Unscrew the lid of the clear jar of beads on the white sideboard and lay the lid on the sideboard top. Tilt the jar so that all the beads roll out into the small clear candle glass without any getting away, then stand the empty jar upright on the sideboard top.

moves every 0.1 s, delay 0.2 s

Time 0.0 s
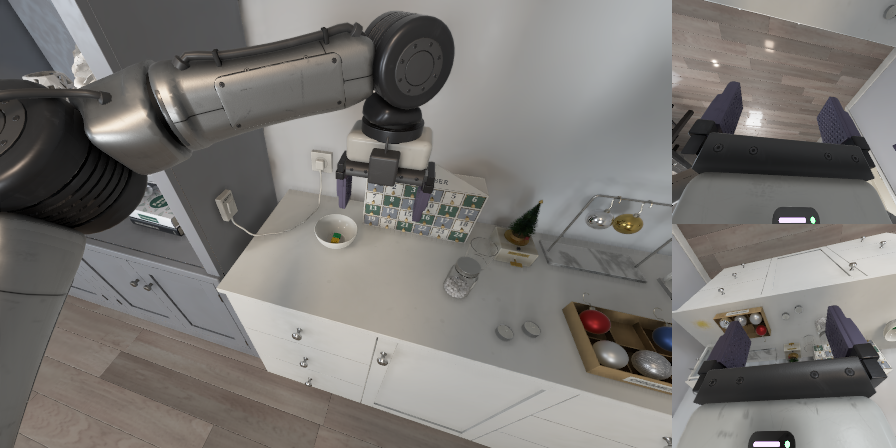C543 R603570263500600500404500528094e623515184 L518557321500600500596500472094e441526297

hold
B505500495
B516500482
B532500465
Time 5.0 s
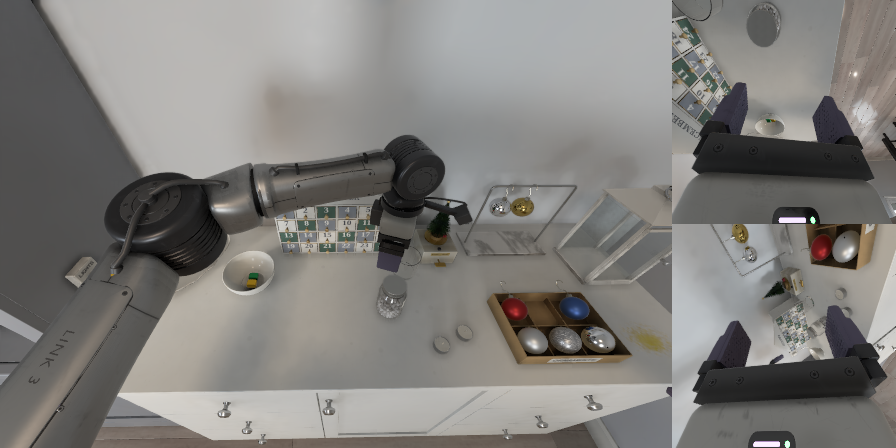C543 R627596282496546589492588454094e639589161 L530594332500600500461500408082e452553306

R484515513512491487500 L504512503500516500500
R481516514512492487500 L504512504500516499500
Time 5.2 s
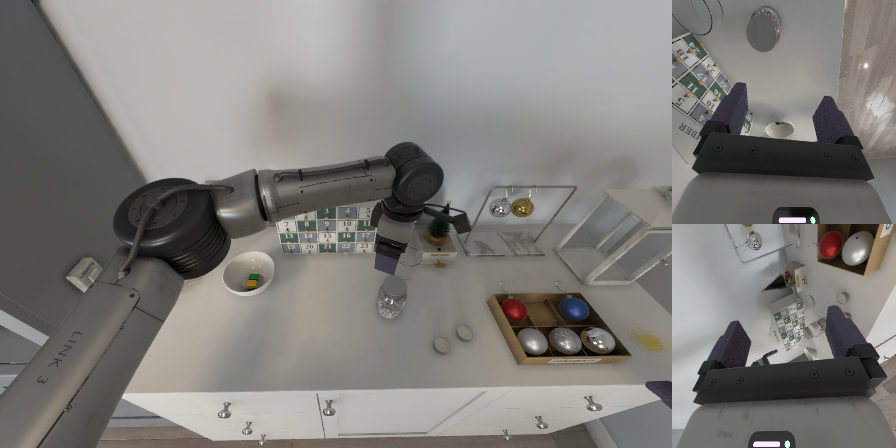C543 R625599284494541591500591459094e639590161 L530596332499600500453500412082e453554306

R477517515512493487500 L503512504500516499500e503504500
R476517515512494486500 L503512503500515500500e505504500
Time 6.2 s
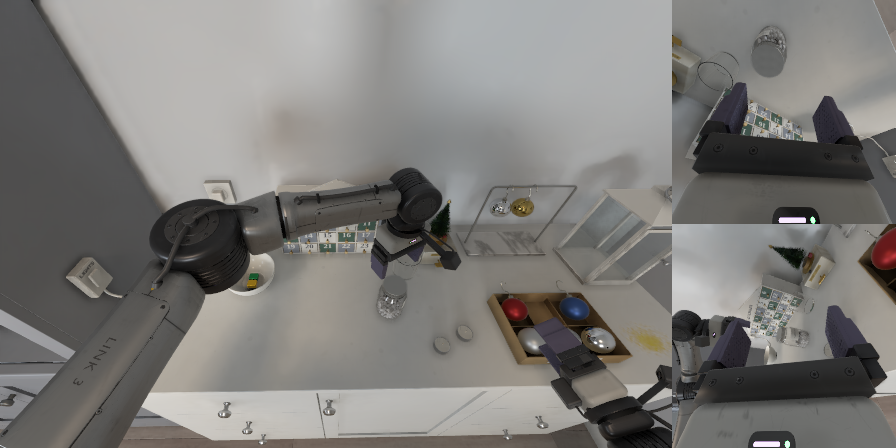C543 R596617301486508599559581502094e622631178 L535610336500600500410500456082e458563307

R463519516507498482500 L503512504500516500500
R463519517506498482500 L504512503500516500500
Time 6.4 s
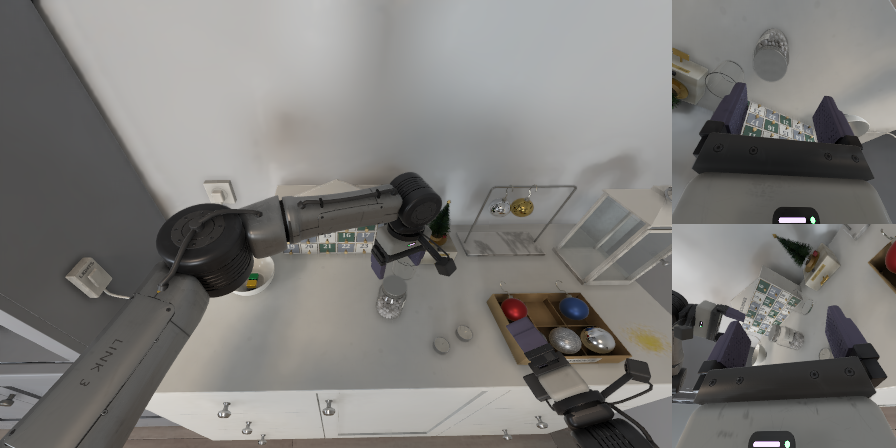C543 R588622305485504599569572507094e617637182 L535613337500600500406500467082e459565307

R462519517506498481500 L505513503500516500500
R462519517506499481500 L504513503500516500500
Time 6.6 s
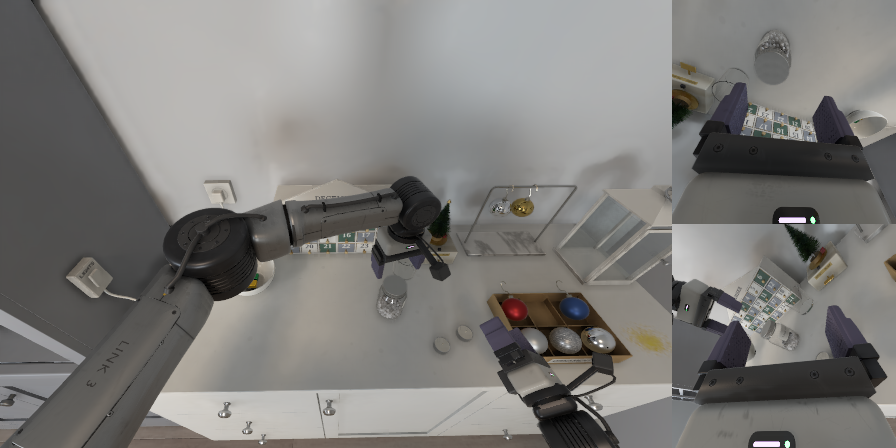C543 R582625308484502599576564511094e614640185 L536615337500600500403500476082e460566307

R461519517505499482500 L503512504500516500500e504504498
R460519517504499481500 L504512503500516499500
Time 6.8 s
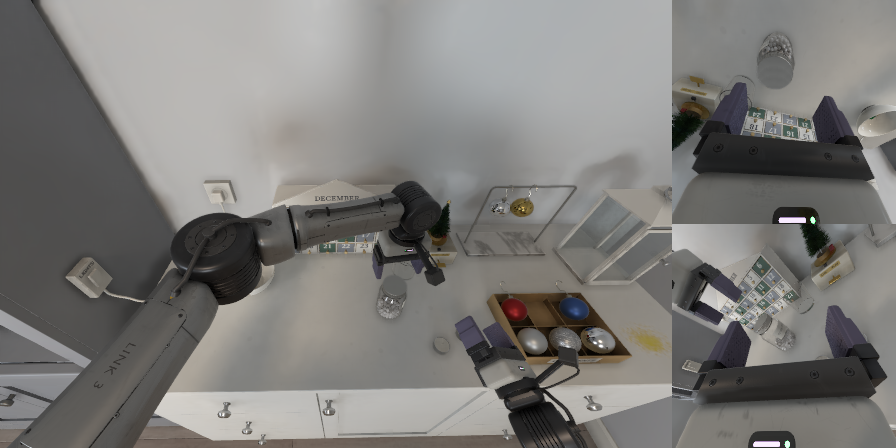C543 R574629312483500599584552514094e609645189 L537618338499600500401499488082e461568306

R460519517503499481500e470516519 L504512504500516500500
R461519517503500481500 L504512504500516500500
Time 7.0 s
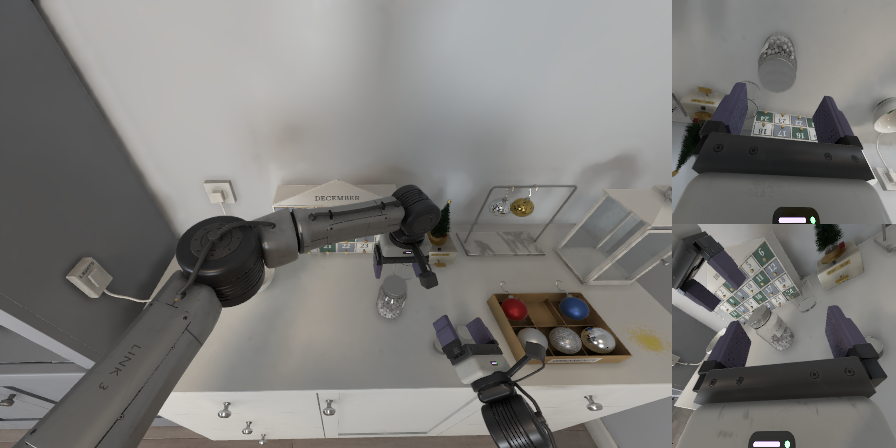C543 R566633315483499598590539516094e602649193 L538620338500600500400500500082e463569306

R461519516503500481500 L503511503500515500500
R464517515503500482500 L503510502501513500500
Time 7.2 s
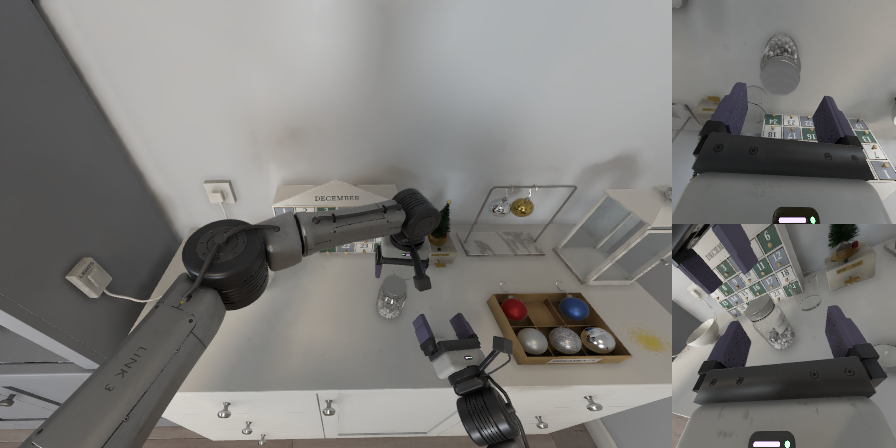C543 R557637319482499598595526518094e596652198 L538623339500600500401500512082e464571306

R473513512502499487500 L503508502501509500500
R482509508501499491500 L502505501500506500500
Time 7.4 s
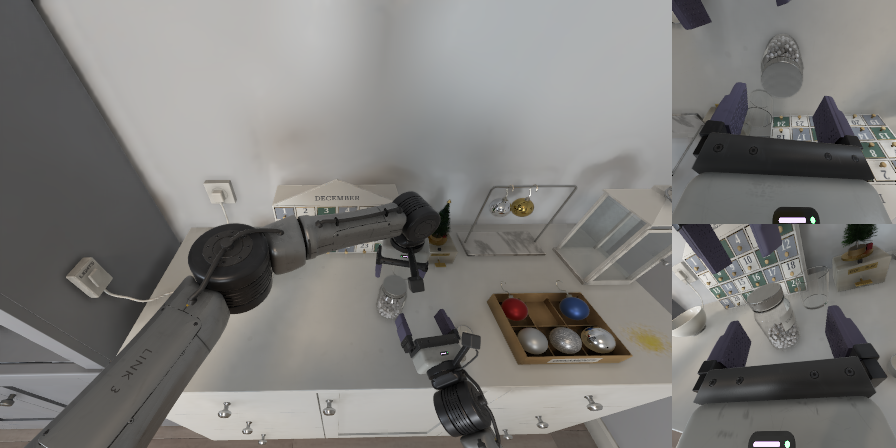C543 R547641323482499598598508518094e586656204 L539625340500600500403500524082e466573305

R492505503 L501502501
L501500500500501500500
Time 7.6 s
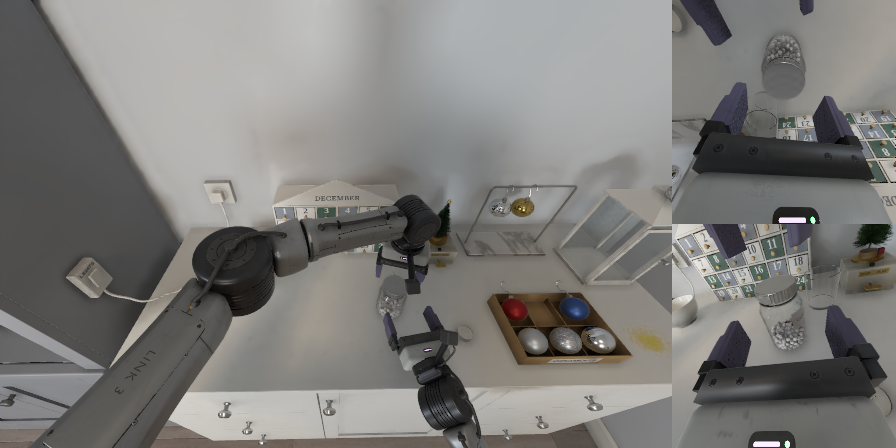C543 R543644325481500598598501519094e584657206 L540627340500600500404500529082e467574305

L500500500
hold
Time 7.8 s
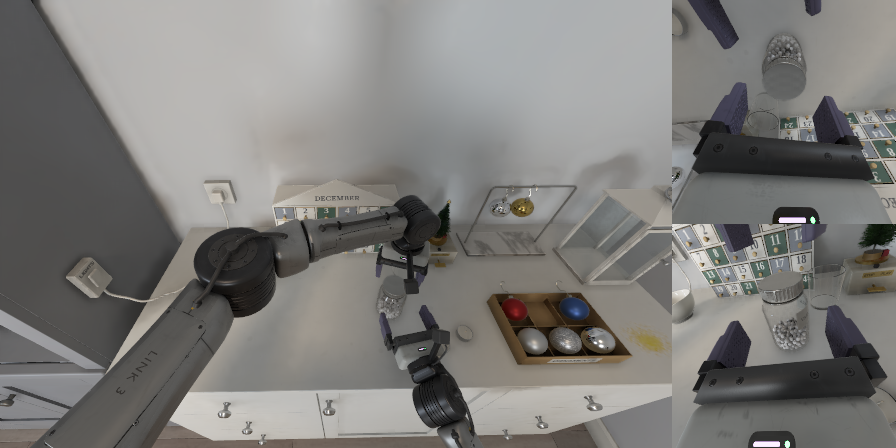C543 R542644326481500598598500519094e583657206 L540627340500600500405500530082e467574305

hold
hold
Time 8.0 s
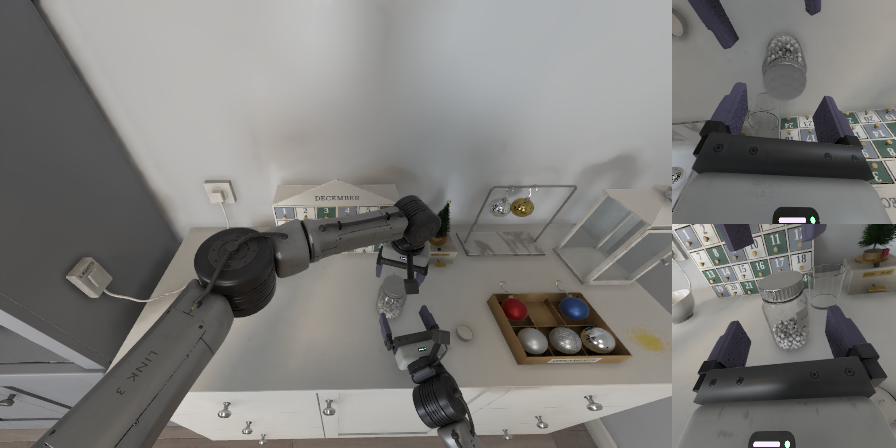C543 R543644326481500598598500519094e583657206 L540627340500600500405500530082e467574305

R499502505 L500502500
R498506511 L500505500
R496510519 L500510501
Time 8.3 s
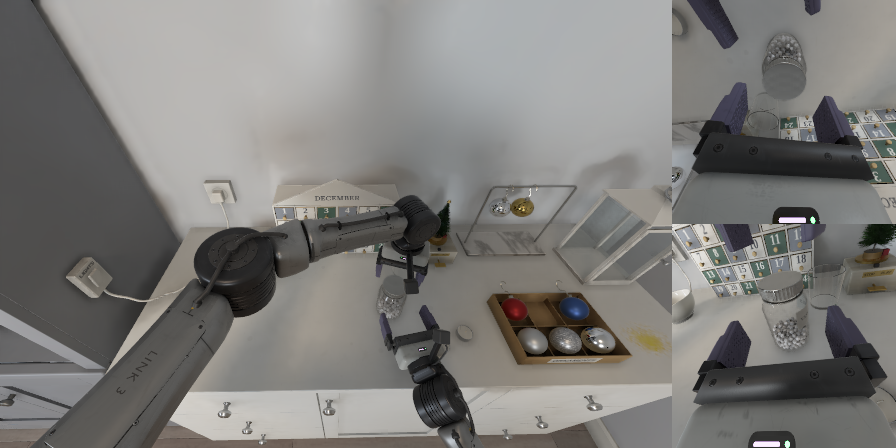C543 R543644326481500598598500519094e583657206 L540627340500600500405500530082e467574305

R495513525 L500514501
R494513527 L500516500
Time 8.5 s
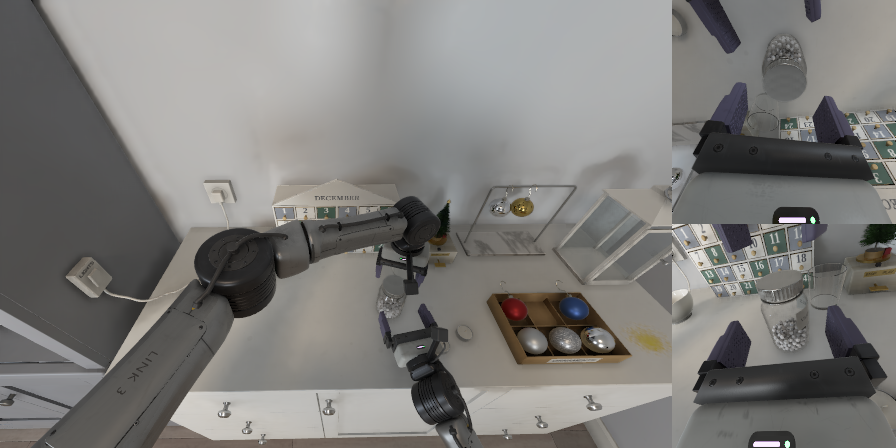C543 R542646329481500598598500519094e581657209 L540628340500600500405499530082e467575305

R495511525 L500517500
R496508520 L500516500
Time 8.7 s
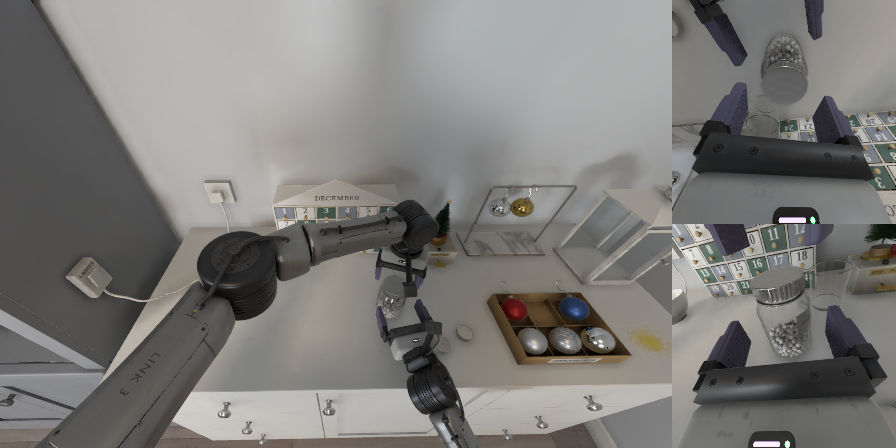C543 R541648333481500598598500519094e579657212 L540631341500600500405499530082e467576305

R497504516 L500515500
R498502512 L500511500
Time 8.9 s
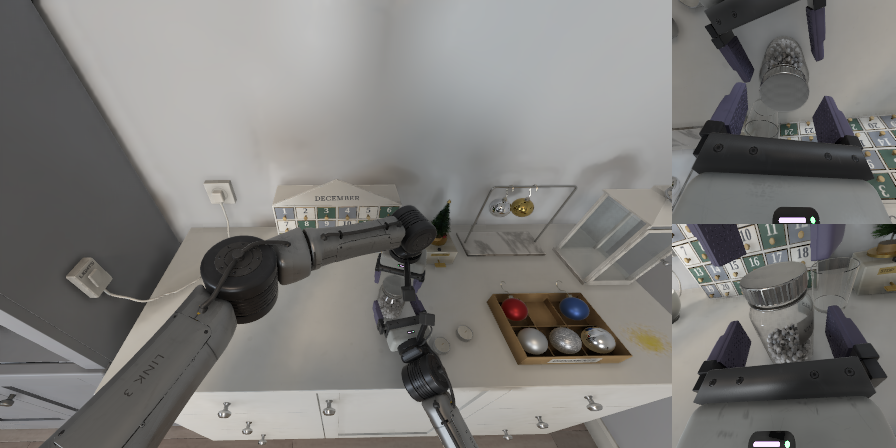C543 R540651340481500598598500519094e574656218 L540635341499600500405499530082e467579304

R498501508 L500507500
R499501504 L500503500
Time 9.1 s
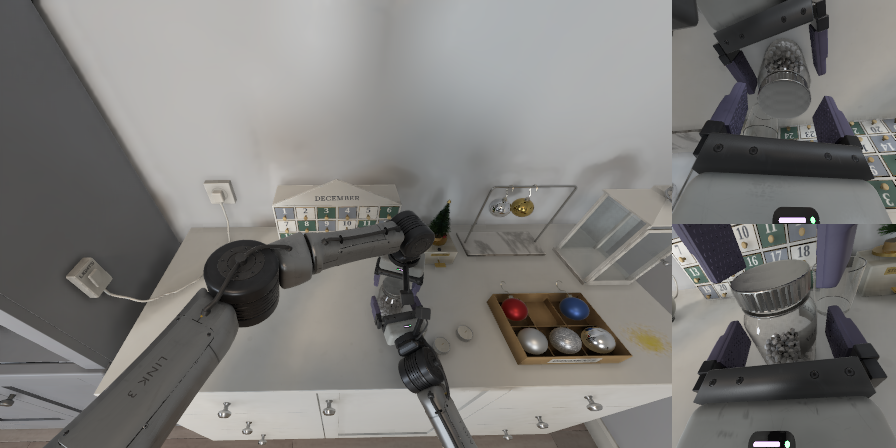C543 R539651343481500598598500519094e572655220 L540638341499600500405499530082e468581304

hold
hold
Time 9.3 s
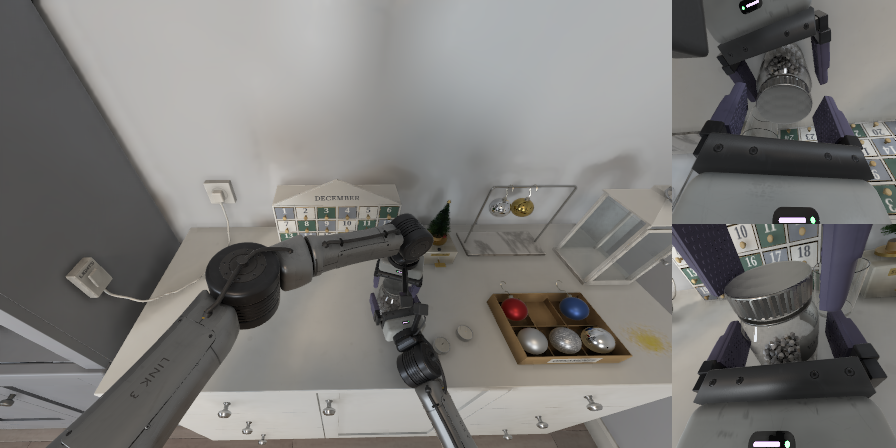C543 R539652344481500598598500519094e572655221 L540639341500600500405500530082e468581304

R500500500500500500460 L500500500500500500460
R500500500500500500460 L500500500500500500460
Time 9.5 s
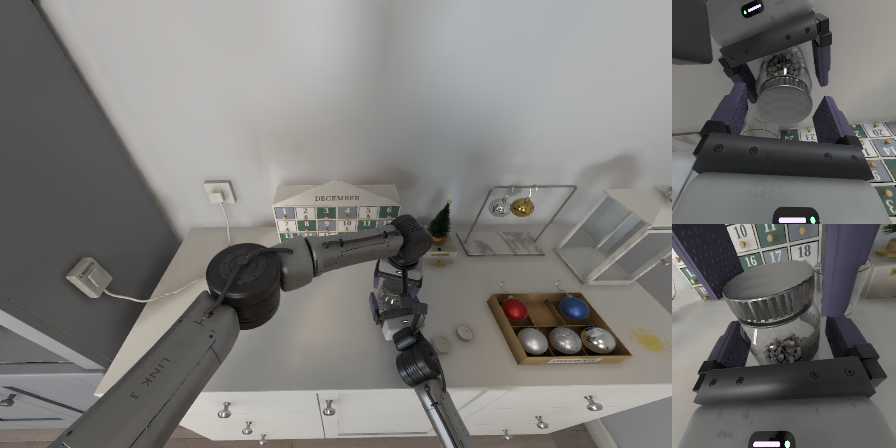C543 R539652344481500598598500519094e572655221 L540639341500600500405500530082e468581304

R500500500500500500460 L500500500500500500460e500496500
L500500500500500500460
